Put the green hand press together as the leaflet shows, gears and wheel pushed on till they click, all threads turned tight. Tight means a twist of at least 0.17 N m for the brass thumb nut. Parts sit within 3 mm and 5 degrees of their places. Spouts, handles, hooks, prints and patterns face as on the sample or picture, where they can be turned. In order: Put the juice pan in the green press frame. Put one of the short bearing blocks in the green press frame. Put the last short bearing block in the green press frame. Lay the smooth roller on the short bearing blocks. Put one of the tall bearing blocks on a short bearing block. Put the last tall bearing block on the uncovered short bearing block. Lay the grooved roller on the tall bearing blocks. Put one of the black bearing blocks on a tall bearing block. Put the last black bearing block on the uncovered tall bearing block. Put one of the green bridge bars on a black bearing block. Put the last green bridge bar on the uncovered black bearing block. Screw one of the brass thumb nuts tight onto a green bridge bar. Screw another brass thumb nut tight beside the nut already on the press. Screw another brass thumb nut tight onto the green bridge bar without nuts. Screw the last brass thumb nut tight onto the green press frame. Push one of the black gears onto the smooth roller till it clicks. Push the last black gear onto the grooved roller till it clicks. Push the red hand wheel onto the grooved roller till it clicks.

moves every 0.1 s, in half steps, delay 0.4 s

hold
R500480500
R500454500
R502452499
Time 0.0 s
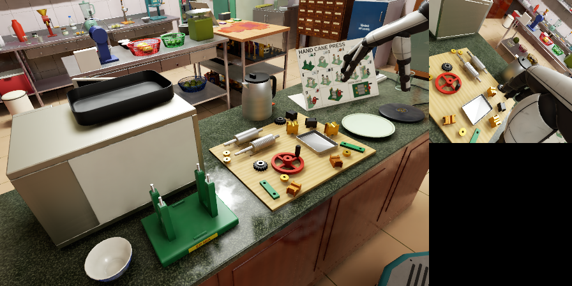C534 R612581440500600500425500566136t521485675i530648677m506649678r482650673l460647646e711504348

R503474501
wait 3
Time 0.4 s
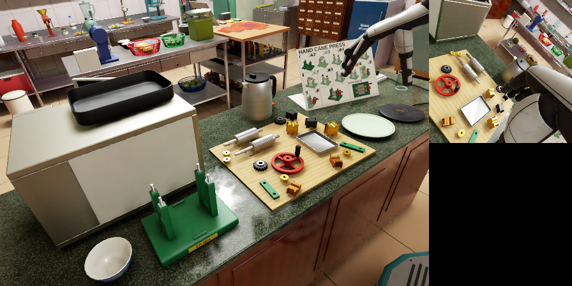C534 R612575440500600501425500566136t521485675i530648677m506649678r482650673l460647646e711504348

B501502500
B504507500
B509515500
B513522500
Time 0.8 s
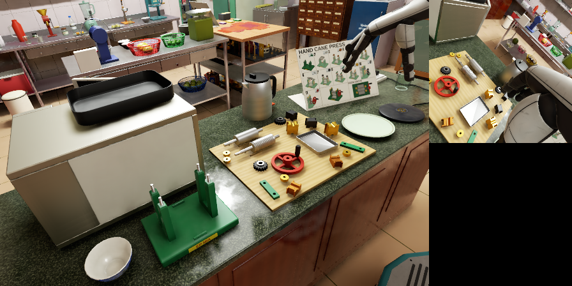C534 R612573440500600500425500566136t521484675i530648677m506649678r482650673l460647646e711504347

B517529500
B520535500
B524541500
B527547500
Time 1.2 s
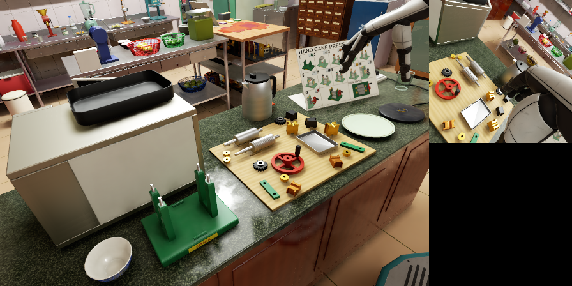C534 R606573438500600500425500566136t521484675i530648677m506649678r482650673l460647646e705504345

B529551500
B531554500
B534557500
B536560500
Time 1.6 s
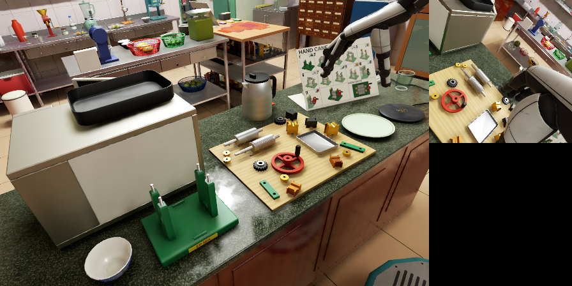C534 R590573433500600500425500566136t521484675i530648677m506649678r482650673l460647646e692504341

B536561500
B536562500
B535561500
B534559500
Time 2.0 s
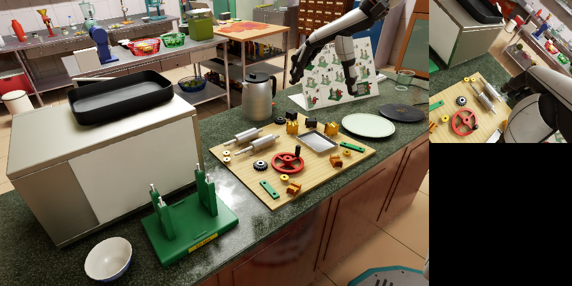C534 R564573424500600500425500566136t521484675i530648677m506649678r482650673l460647646e666504332

B533557500
B532555500
B529550500
B526545500
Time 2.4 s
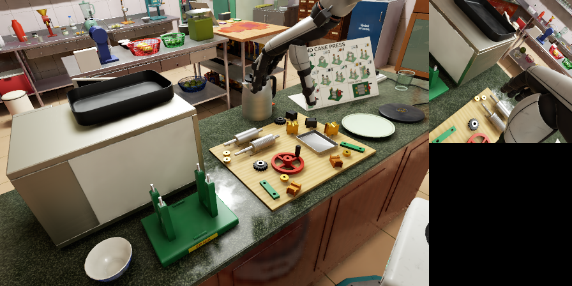C534 R531573413500600500425500566136t521484675i530648677m506649678r482650673l460647646e630504320

B523540500
B520534500
B516527500
B512520500
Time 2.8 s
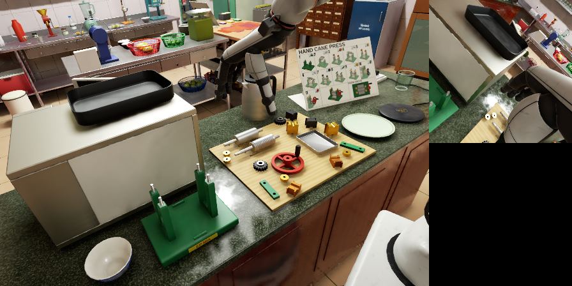C534 R509573405500600500425500566136t521484675i530648677m506649678r482650673l460647646e611504314

B508513500
B504506500
hold
hold
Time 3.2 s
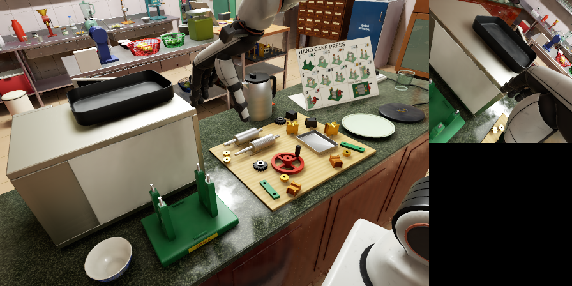C534 R494573400500600500425500566136t521484675i530648677m506649678r482650673l460647646e594504308

hold
hold
R505490504500504500500
R513484508500512500500
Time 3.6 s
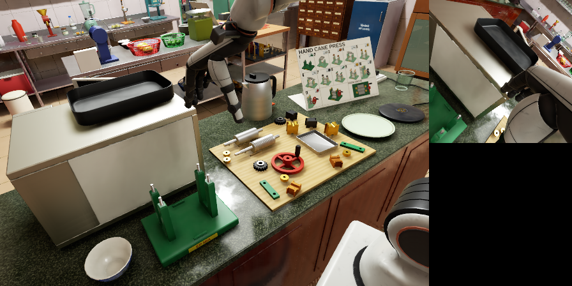C534 R491573400500600500425500566136t521484675i530648677m506649678r482650673l460647646e590504307

R529494519500528500500
R543510529500544500500
R552524535500552500500
R556530537502554499500
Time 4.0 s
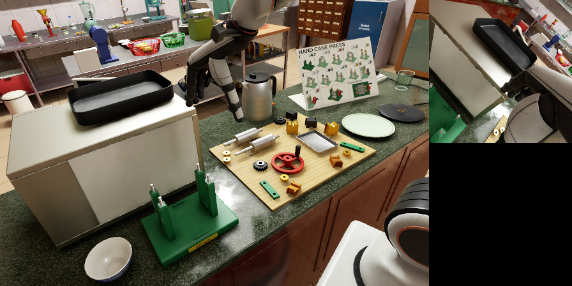C534 R492572400500600500426500568136t521484675i530648677m506649678r482650673l460647646e591504307

R557536539502556499500
R558538540503558498500
R558540540502560496500
R558538540501560497500
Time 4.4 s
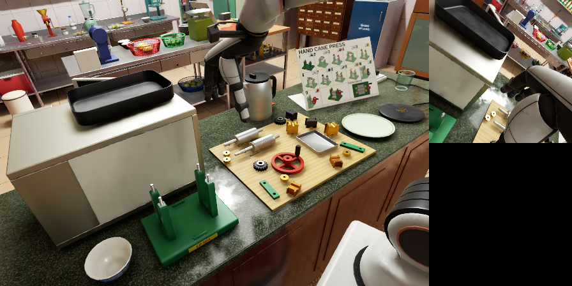C534 R501575406499600499452500588136t521484675i530648677m506649678r482650673l460647646e592504305

R560540539501560497500
R560540539501558497500
R558540540501558497500
R558538540501560497500
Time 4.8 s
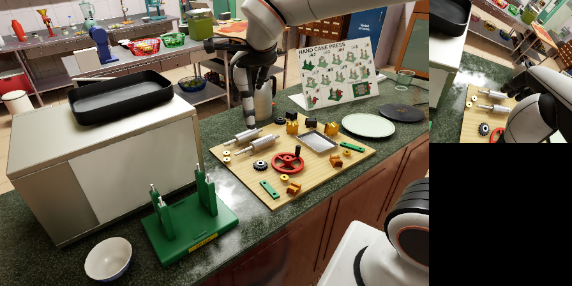C534 R514583415499600500494500600136t521484675i530648677m506649678r482650673l460647646e591504306

R560540539501560497500
R560540539501558497500
R558540540501558497500
R558538540501560497500
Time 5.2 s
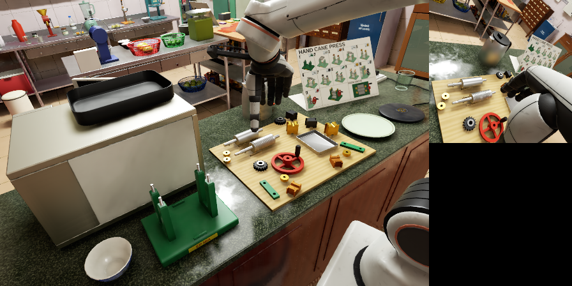C534 R526591423499600500538501592136t521484675i530649677m506649678r482650673l460647646e585502312

R558538540501560497500
R560538539501558497500
R560542539499560498500
R560540539499560498500
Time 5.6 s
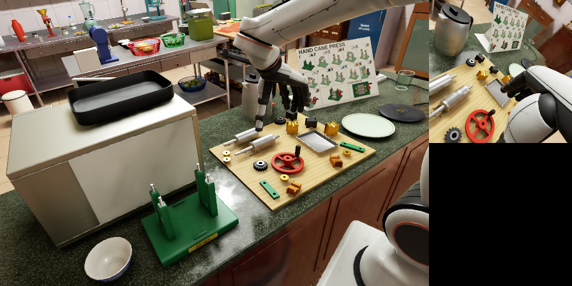C534 R541601433499600500578501563136t521484675i530649677m506649678r482650673l460647646e574503327

R560540539499560498500
R559538538501558497500
R557538539501558497500
R557538539500558500500
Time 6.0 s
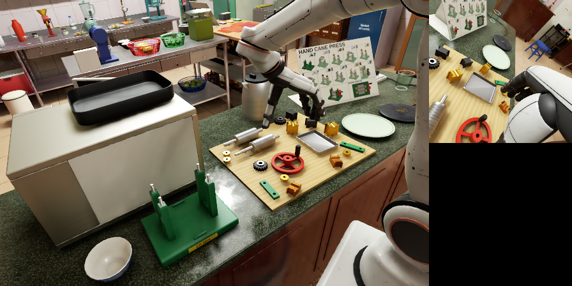C534 R552608440499600500596501528136t521484675i530649677m506649678r482650673l460647646e568505339

R560538539500558500500
R559538538500558500500
R560538539502558499500
R559538538502556499500
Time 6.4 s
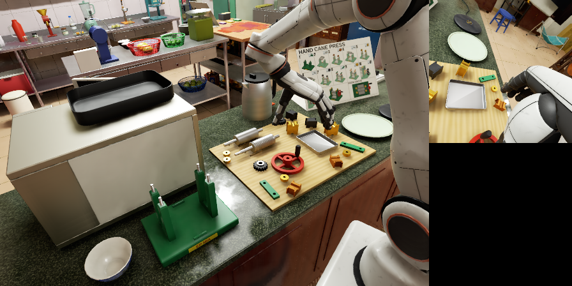C534 R566618450500600500597500478136t521484675i530649677m506649678r482650673l460647646e564515362

R559538538500558500500
R559540538500558500500
R554540534502552499500
R544536526503542501500
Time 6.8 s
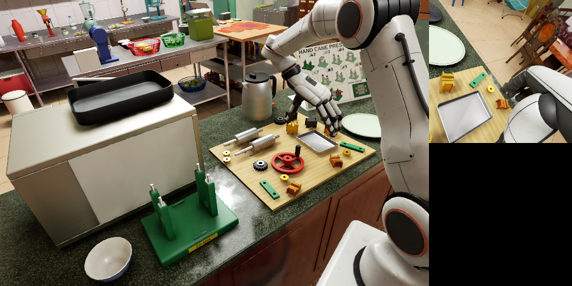C534 R577625457500600500582500442136t521484675i530649677m506649678r482650673l460647646e566524375

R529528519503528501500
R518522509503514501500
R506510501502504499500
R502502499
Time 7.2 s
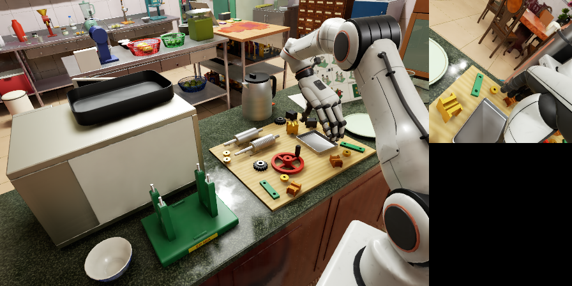C534 R589634465500600499552499414136t521484675i530649677m506649678r482650673l460647646e573540391

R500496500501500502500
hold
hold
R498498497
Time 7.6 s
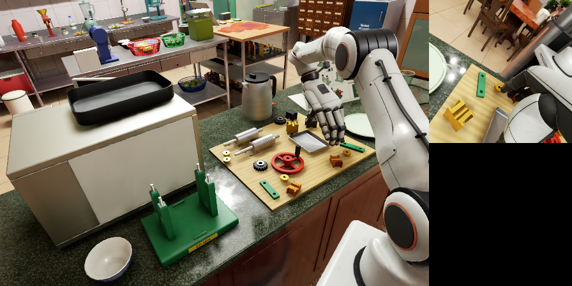C534 R592638467500600500542500409136t521484675i530649677m506649678r482650673l460647646e576547396

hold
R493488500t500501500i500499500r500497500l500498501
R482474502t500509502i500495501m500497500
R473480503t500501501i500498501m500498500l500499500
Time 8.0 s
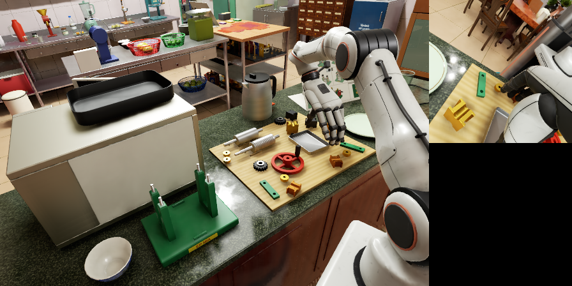C534 R592638467500600500542500409136t521484675i530649677m506649678r482650673l460647646e577547396

R472506505501500497500t500499500m500498500
R479522505l500500501
R488514501
hold
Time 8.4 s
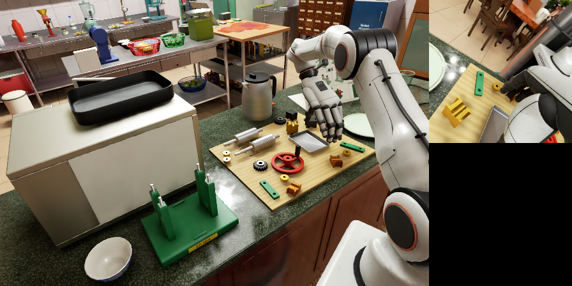C534 R590635468499600500542500409135t521490676i530645678m506648678r482647673l460645647e576547395

hold
Rl500501499
hold
hold
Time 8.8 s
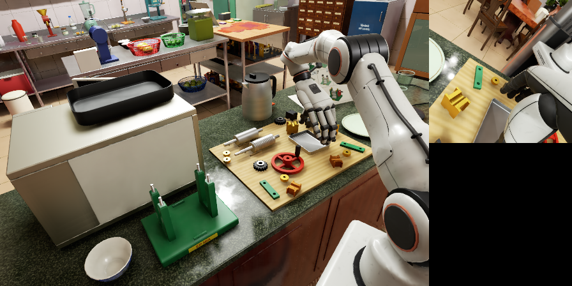C534 R586638469501600500542500409136t521487676i530646678m506647678r482647673l460644647e573550397

R501494494l499504498
hold
hold
hold
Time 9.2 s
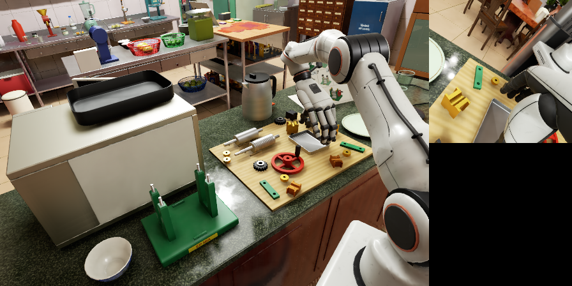C534 R586638469501600500542500409136t521487676i530646678m506647678r482647673l461640649e573549397

R501510497
R499522496499500503500
R501534494
R502538496
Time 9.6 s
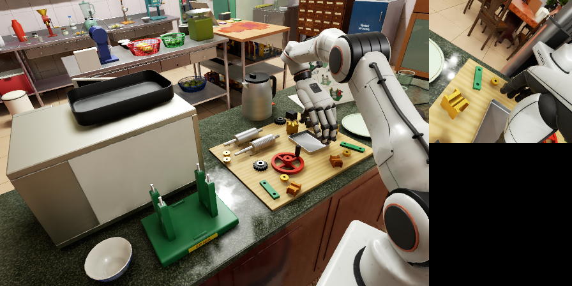C534 R586638469501600500542500409136t521487676i530646678m506647678r482647673l461644648e574549396

R499534496500498500500
R498524497
R499510498
hold
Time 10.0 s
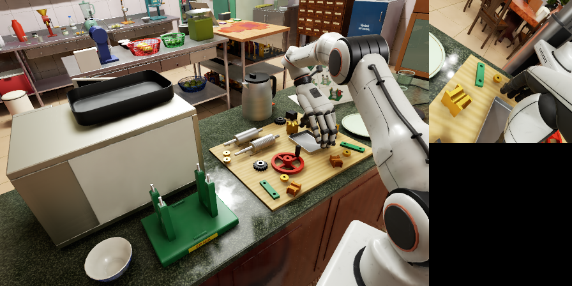C534 R586643468499600500542500409136t521487676i530646678m506647678r482647673l461644648e574550397

hold
Rt500504501i500497500m500497500r500497500l500497502
Rt500506501i500495500m500495500r500495500l500496502
Rt500506500i500495500m500495500r500495500
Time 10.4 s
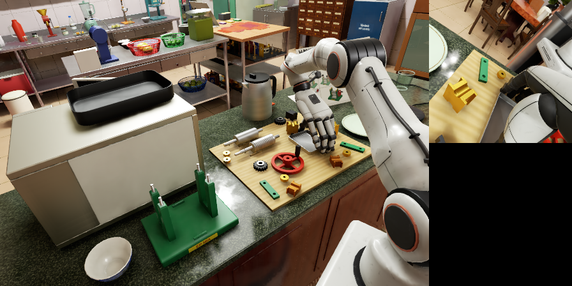C534 R586648468500600499543500410136t521487676i530646678m506647678r482647673l461644648e574552398

Rt500499500i500499500m500494500r500495500
Ri500501500m500494500r500495500
Rm500494500r500495500
Rt500502500i500499500m500499500r500496500l500503498
Rt500512502i500494501m500499500r500499500l500503499
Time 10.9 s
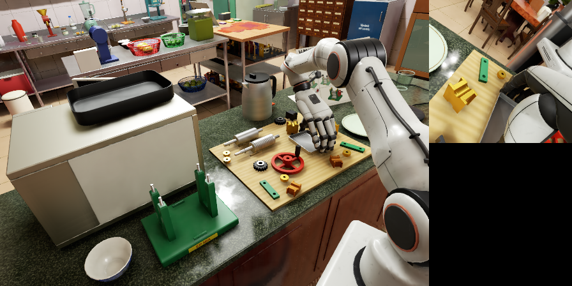C534 R586648468500600499543500410129t522492676i530641678m506643678r482641673l461640650e574552398

Rt500521504i500490502m500497501r500498500l500504498
Rt499525504i500488502m500494501r500496501l500504498
Rt499523504m500493501
Rt499523503i500487502m500492500
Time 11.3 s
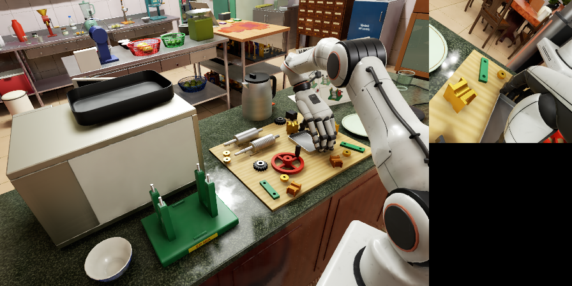C534 R586648468500600500543500410130t522489676i530641678m506639677r482637672l461641649e574552398

Rr500496501
hold
hold
R501486497
R501468497
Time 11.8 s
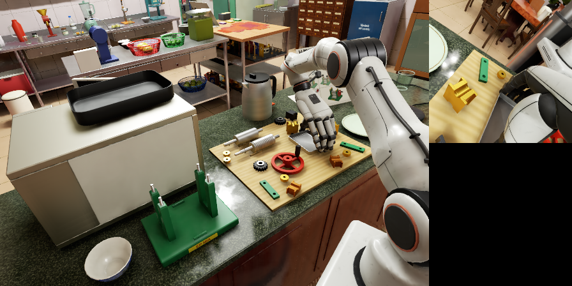C534 R586648468499600500543500410126t522492677i530639678m506639678r482638673l460646646e574552398

R501440497t498523503r501497500
R501416497
R499404496
R499408488
R500428461
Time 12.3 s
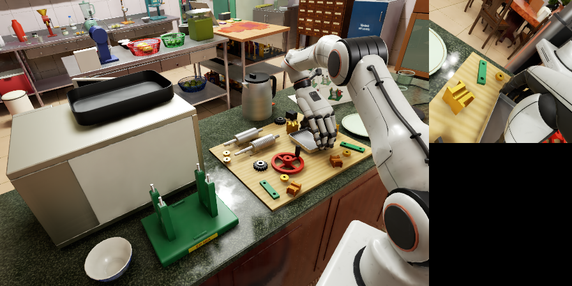C534 R586644468499600500543500410126t522492677i530639678m506639678r482638673l460646646e574551398

R502452431
R502472417
R504488423
R503496443
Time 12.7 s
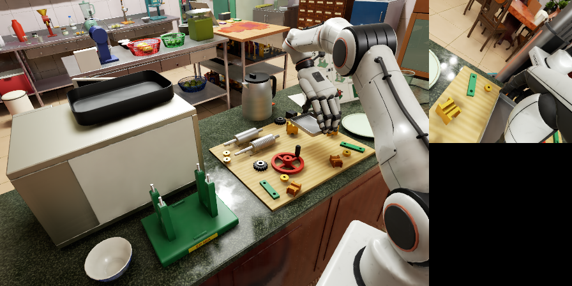C534 R586625467499600500543500410126t521492677i530639678m506639678r483639673l460646646e574544394

R501498466
R500498483
hold
hold
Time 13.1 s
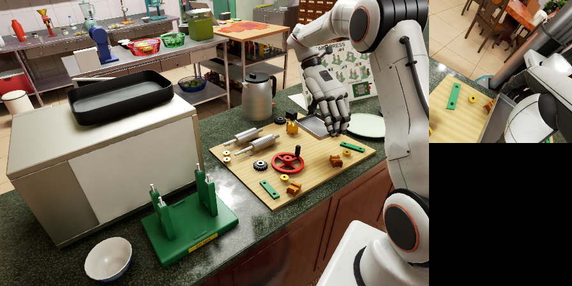C534 R587621451499600501543501410126t521492677i530639678m506639678r483639673l460646646e575528381

hold
hold
hold
hold
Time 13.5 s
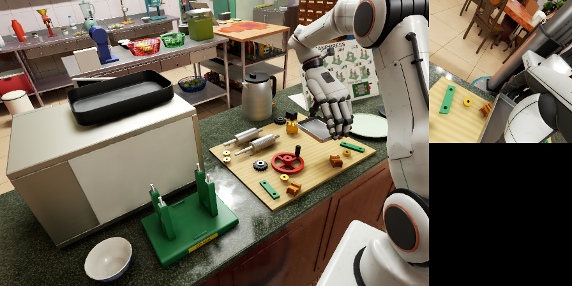C534 R587621448500600500543500410126t521492677i530639678m506639678r483639673l460646646e575525378

R499496498e501508497
Re501516494
Re501520494
R501494497e501522494
R501496497e503528493
Rt500522503i499488502e502532492
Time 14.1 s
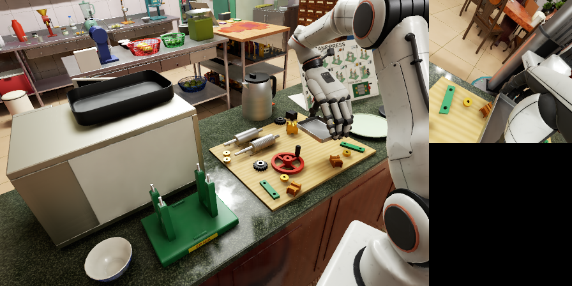C534 R587621448500600500543500410126t521492677i530639678m506639678r483639673l460646646e575526378

Re501534494
Re501536494
Re501538494
Re501538494
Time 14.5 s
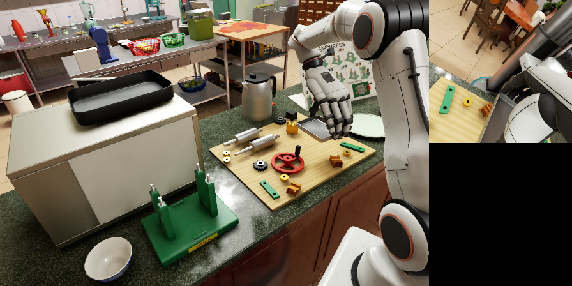C534 R587620448500600500543500410126t521492677i530639678m506639678r483639673l460646646e575531376

Re501534497
Re501530497
Re502526499
R501500497e500522500
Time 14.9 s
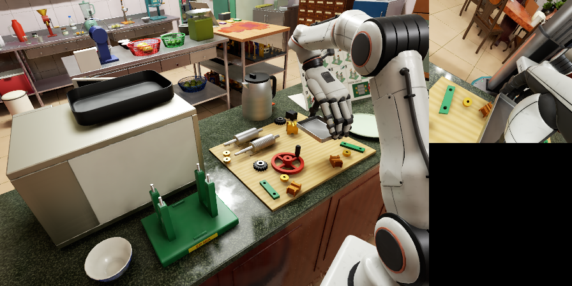C534 R587620448500600500543500410126t521492677i530639678m506639678r483639673l460646646e575538375

Re500516500
hold
hold
hold
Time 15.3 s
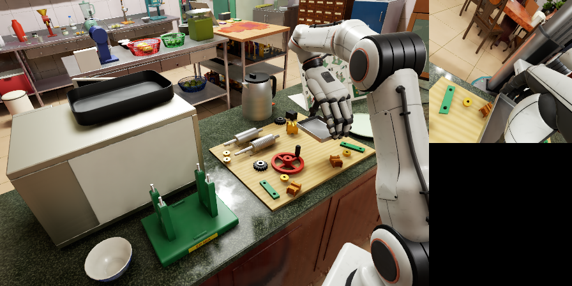C534 R587620448500600500543500410126t521492677i529639678m505639678r483639673l460646646e575545374

R494486494500496500500
R485472488500490500500
R462466475501472502500
R440470461500456500500
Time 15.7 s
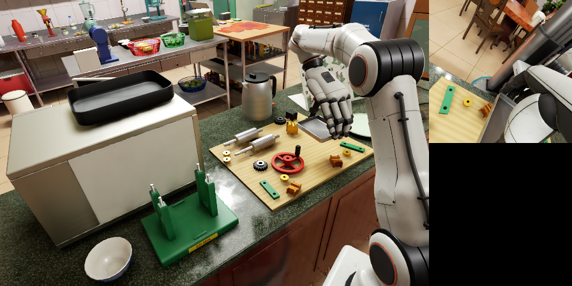C534 R587620448500600500543500410126t521492677i529639678m505639678r483639673l460646646e575547374

R424474452500446500500
R421478450500442500500
R422482449500442500500
R422482449500442500500
